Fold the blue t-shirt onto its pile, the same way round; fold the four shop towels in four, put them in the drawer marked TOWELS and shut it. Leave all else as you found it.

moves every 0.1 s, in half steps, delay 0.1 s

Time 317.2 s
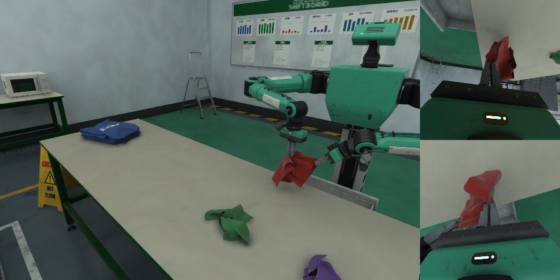C522 R595626499501600499434501575003e565561588 L622628486451572550428500430004e736578431

R492542483500482503500 L509526492493492493500
R502544487 L516528488493496496500
R510544485501496504500 L522532482
R517544481 L529536475499500499500
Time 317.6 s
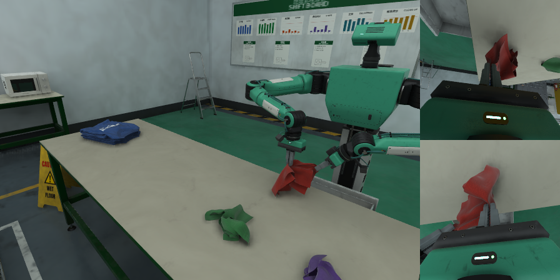C522 R596634496501600499428502570004e567565583 L623634484452575545431499428003e737578431

R525544476 L535538470497500497500
R527542474 L538538467
R529542475 L538534467497500497500
R526540475 L536530468
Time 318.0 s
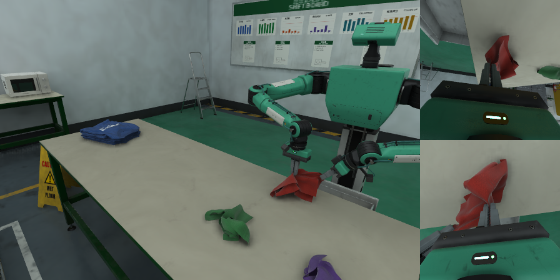C522 R603644489501600499428501569004e570571575 L630643477453576544431499427003e744582431

R525538476e522518459 L536526468497500497500e528502498
R526536475e524516458 L536524468e528500498
R526532475e525520460 L536520468
R527532474e526520461 L538518467499500496500
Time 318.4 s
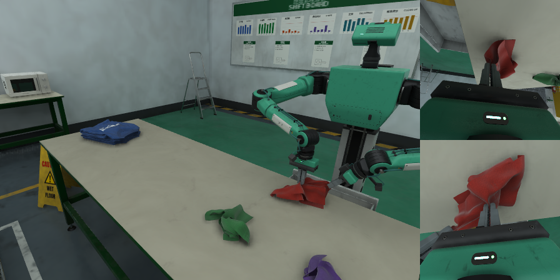C522 R609652482501600499428501569004e575575567 L636649470453577543431499427003e750582431

R529532472e529520458 L538516467
R528532471e532520455 L539514465497500497500
R528528471 L539512465
R529526472 L539508465497500497500
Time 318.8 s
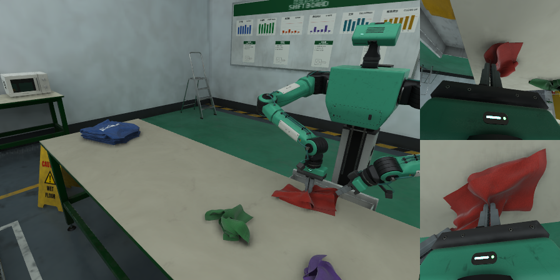C522 R616658475501600499428501569004e581579559 L643652463454578542431499427003e756582431

R529524472 L539506465496500496500
R526520472 L538504467
R522518476 L535502470497500497500
R516514482 L527500474497500497500
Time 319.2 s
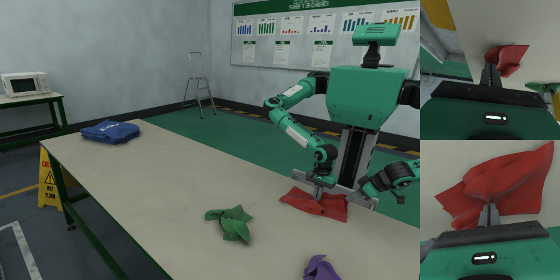C522 R623662468501600499428501569004e587582552 L650655457456580540432499427003e762582431

R509510489 L520498481
R501506499 L513496490
L509494497499502499500
hold
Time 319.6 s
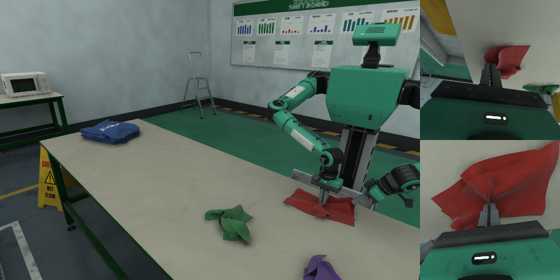C522 R626662466501600499428501569004e590583549 L653655455457581540431499427003e764582432

R491504505 L504494499
hold
hold
R493504507501500504510
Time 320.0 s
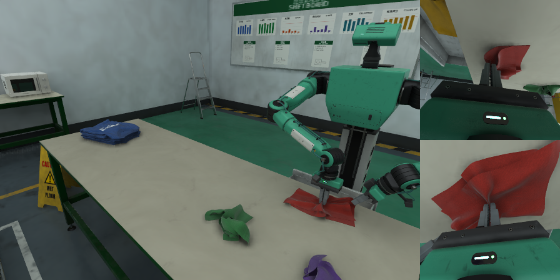C522 R626663466501600499428501569004e590583549 L652655455457581540431499428003e764582432

R493504507501500504508
hold
R500498503500500500500
hold
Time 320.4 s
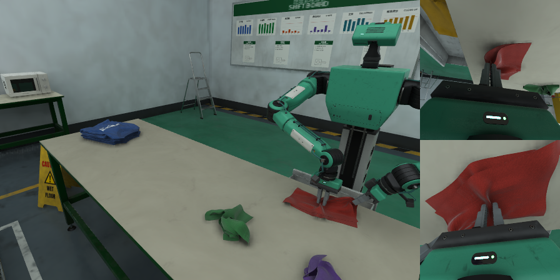C522 R625663466500600500428500569014e590583550 L653654454457581540431499428003e764581432

hold
hold
hold
R500498503500500500508
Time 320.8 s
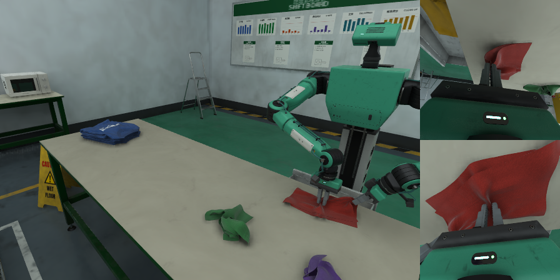C522 R625663466500600500428500569012e590583550 L653655454457581540431499428003e764581432

hold
hold
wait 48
R500492503
R500484503499500501503
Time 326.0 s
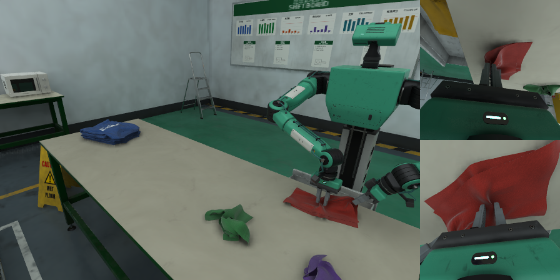C522 R625663466500600500428500569020e590583550 L653654454457581540431499428003e764581432

R500474503499506501500 L501498501499498499500
R498468504500512500500 L506498500497498497500
R497460508500520500500e492478500 L507498499494500494500
R497452511500530500504e487472504 L510498496493500493500e490486496
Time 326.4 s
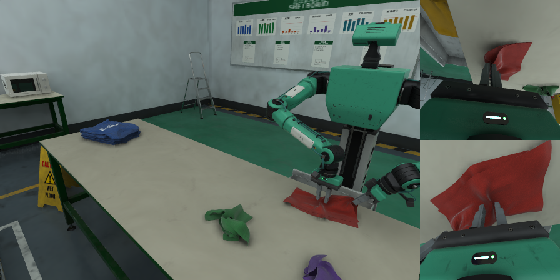C522 R625658467500600499432500574023e588580550 L654655454458582539431500427003e764581431

R494456514500534500500 L510498496493500493500
R493474518500536500500 L510498496492500491500
R491486520500536500500 L510498499492500491500
R490488521500536500500 L510500499493500493500
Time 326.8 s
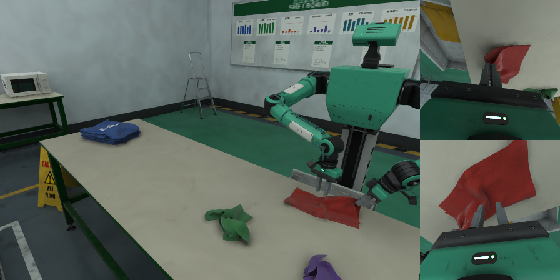C522 R623650470500600499456501590027e584576553 L656655452464587534431500427003e763577430

R490488524500536500500 L510500496493500493500
R488490525500536500504 L510500496493500493500
R487492527501536499500 L509498497493500493500
R487494527501536499504 L509500497493500493500
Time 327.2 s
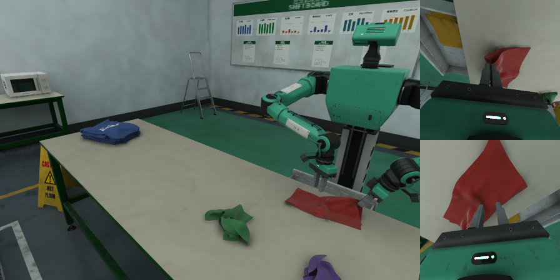C522 R621649475500600500482500598031e581577558 L658655451469590530431500427003e763576430

R487494527500536500500e487496518 L509500497493500493500
R488496528500536500500 L509500497492500494500
R488496528500536500500 L509500497493500493500
R490498527500536500503 L507500499493500493500
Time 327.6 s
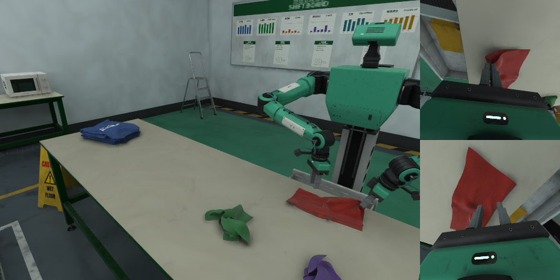C522 R618648479500600500505500600033e578576563 L660655450472593525431499427003e762575430

R490498524500536500500 L507498499493500493500
R492500524500536500500 L507498499493500493500
R494500525500534500500 L506500500493500493500
R494502525500534500500 L506500500493500493500
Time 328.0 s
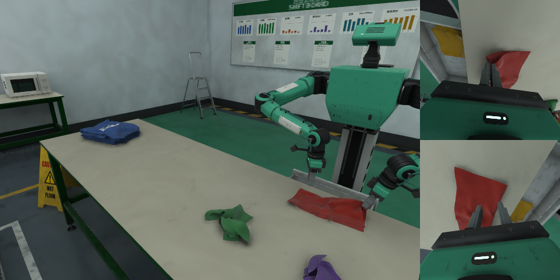C522 R616648485500600499535501594036e575577568 L661656449478595521431500427003e760573429

R494504525500536500500 L506500500493500493500
R492506524500536500504 L506500500494500494500
R494506522500534500500e494504514 L504500502493500496500
R495506521500532500500 L506500500493500496500
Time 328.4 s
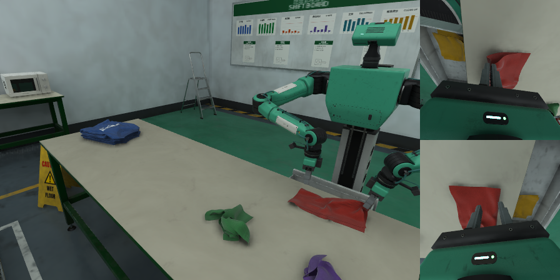C522 R615649489500600499555500583040e573579572 L662656449482597517431500428003e759573429

R497506517500524500500 L504500502496500496500
R498504513500518500500 L503500503497500497500
R500502508500512500500
hold
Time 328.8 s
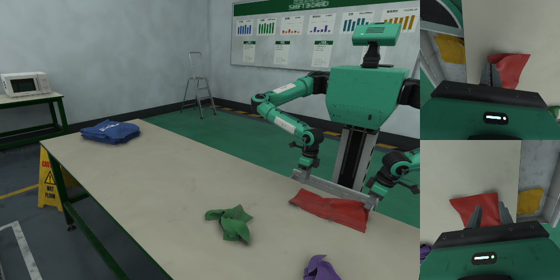C522 R614651492500600499569500572040e573580574 L663656449485598514431499428003e758572429

hold
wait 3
R497498503 L500498503
hold
R500498503
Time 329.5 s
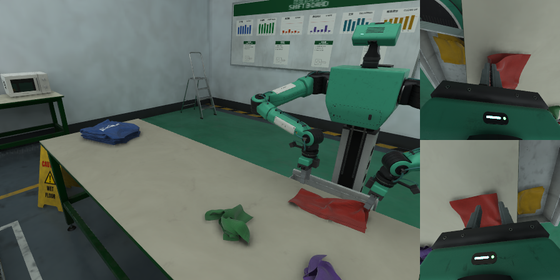C522 R614651492500600500570500572040e572580574 L663656449485598514431499428003e758572429

L500498503
hold
L501498504499500499500
L504500504497500497500
L507504507496500496500
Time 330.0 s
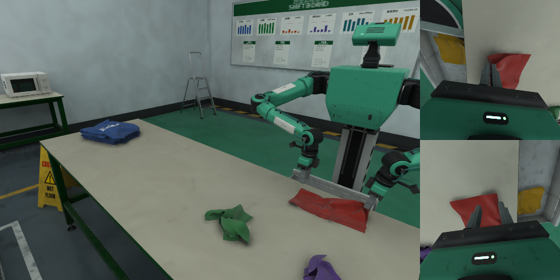C522 R614651492500600500570500572040e573580574 L663657449486598513431500428003e757572429

L511508512494498494500
L512510513493498493500
L514510514493500493500
L514512514493500493500
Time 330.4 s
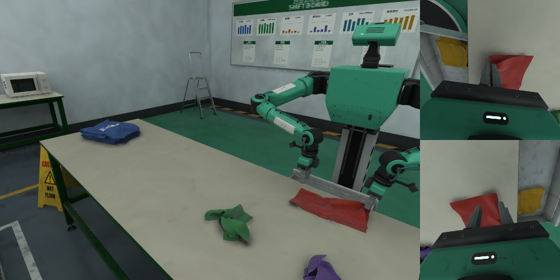C522 R614651492500600500570500572040e573580574 L666659452490599509431500427003e756573429

L514512514493500493500
L514512514493500493500
L515512516493500493500e483498500
L515514516493500493500
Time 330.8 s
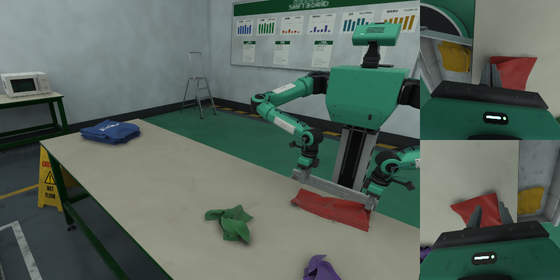C522 R614651492500600500570500572040e573580574 L669662454496600504431500427003e753573429

L512512513490500493500
L510510510493500493500
L499506499496500496500
L490504490
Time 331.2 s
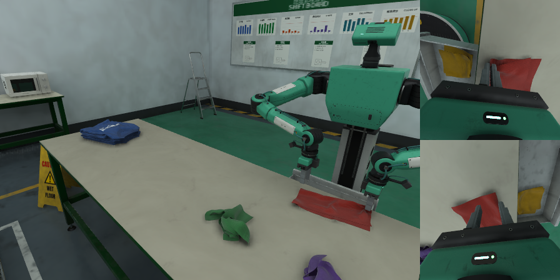C522 R614651492500600500570500572040e573580574 L670664456500600500431500427004e750574429

L488504487
L489504488
L492502491
L496500496500500500512
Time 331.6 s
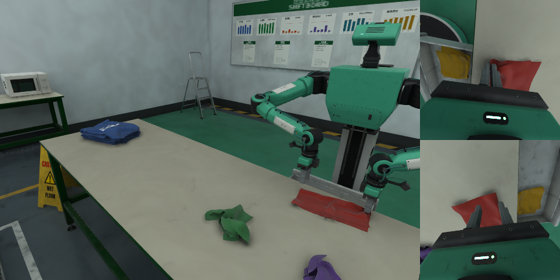C522 R614651492500600500570500572040e573580574 L668665453500600499431500427004e749574429

L500498500
L501494504500500500513
L503484506
L503480506500500500507
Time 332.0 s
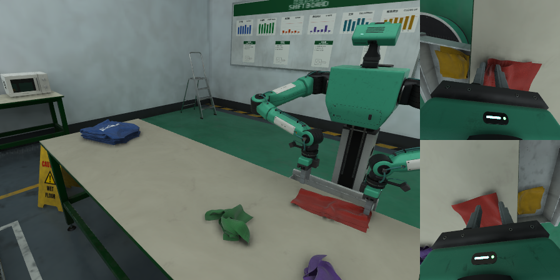C522 R614651492500600500570500572040e573580574 L668664453500600500431500427023e749574429

L504478504
L503480503500500500504
L500480503
L500480503500500500504
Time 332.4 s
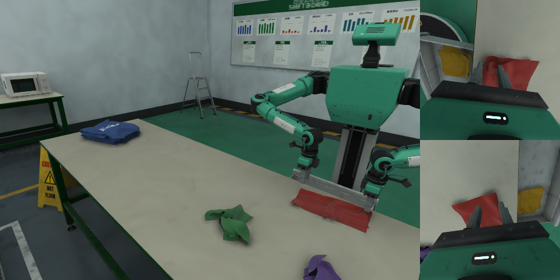C522 R614651492500600500570500572040e573580574 L668660453500600500431500427034e750572429

L500480503
L498482504
L498486504
L500490503
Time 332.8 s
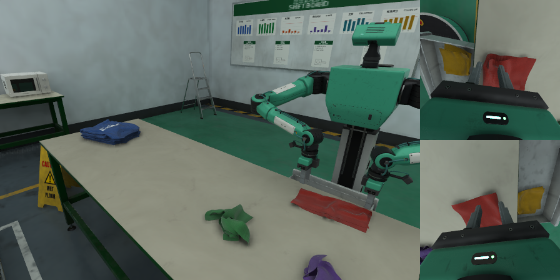C522 R614651492500600500570500572040e573580574 L668657454500600500431500427038e750570429

hold
L500498503500500500503
hold
hold
